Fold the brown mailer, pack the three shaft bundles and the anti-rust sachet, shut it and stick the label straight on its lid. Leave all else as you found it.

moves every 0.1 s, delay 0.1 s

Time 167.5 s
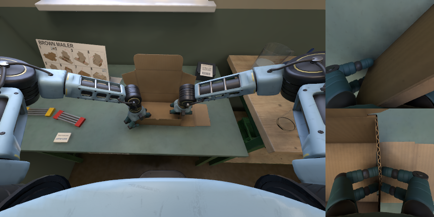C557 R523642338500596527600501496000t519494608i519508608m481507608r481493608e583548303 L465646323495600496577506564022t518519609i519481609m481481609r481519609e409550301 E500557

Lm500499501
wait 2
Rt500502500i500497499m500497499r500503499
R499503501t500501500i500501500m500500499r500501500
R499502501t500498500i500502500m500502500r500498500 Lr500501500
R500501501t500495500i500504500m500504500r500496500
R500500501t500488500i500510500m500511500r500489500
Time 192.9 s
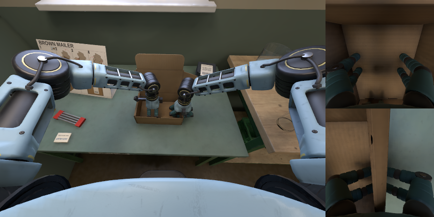C557 R523645332500600499600500495011t519484609i519512607m481512607r481488607e579547304 L486642338500600500505500600084t519550631i519450631m481450631r481550631e427550307 E500557

Rt500513491i500487490m500487490r500513490
hold
R499512499500500500500t500508494m500489491r500511491 Lm500499500
Rt500504498i500491494m500491494r500508494
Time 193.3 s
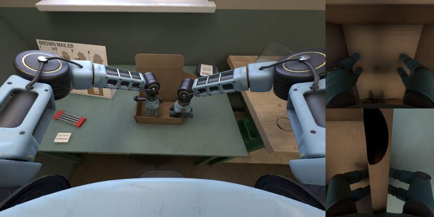C557 R523646333500600500600500496003t519491606i519510607m481510606r481491607e579548304 L486642338501600500505500600084t518550631i519450631m481450631r481550631e427550307 E500557

Rt500503498i500493495m500493495r500506495 Lr500499500
Rt500502499i500494496m500494496r500505496
Ri500495497m500495497r500504497 Lt500498501
Rt500501499
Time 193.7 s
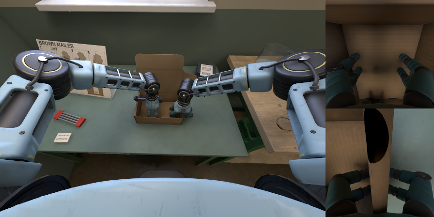C557 R523646333500600500600500495004t519490606i519511607m481511606r481490607e579548304 L486642338500600500505500600084t518550631i519450631m481450631r481550631e427550307 E500557

Ri500495498m500495498r500503498 Lm500499500
hold
hold
R500512499t500501499i500496498m500496498r500503498
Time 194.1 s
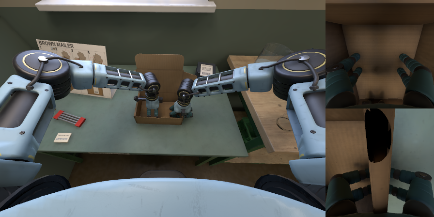C557 R523646333500600500600500495005t519490606i519511607m481511606r481490607e579548304 L486642338500600500505500600084t518550631i519450631m481450631r481550631e427550307 E500557

R500513499t500501500i500499500m500499500r500501500
R500514499t500499500i500501500m500501500r500499500
R500515499t500497500i500503500m500503500r500497500 Lt501498500
R500515499t500496500i500503500m500503500r500496500
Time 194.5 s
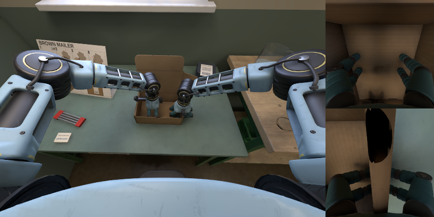C557 R523646333500600500600500496007t519489607i519512607m481512607r481489607e579549305 L486642338500600500505500600084t518550631i519450631m481450631r481550631e427550307 E500557

hold
hold
hold
Lm500498500
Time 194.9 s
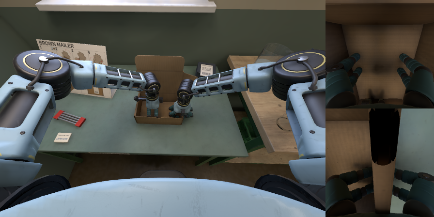C557 R523646333500600500600500496013t519486607i519515607m481515607r481486607e579549305 L486642338500600500505500600084t519550631i519450631m481450631r481550631e428550307 E500557

Lt501499501
hold
hold
R502501499t500491501i500510501m500510501r500491501 L499492500
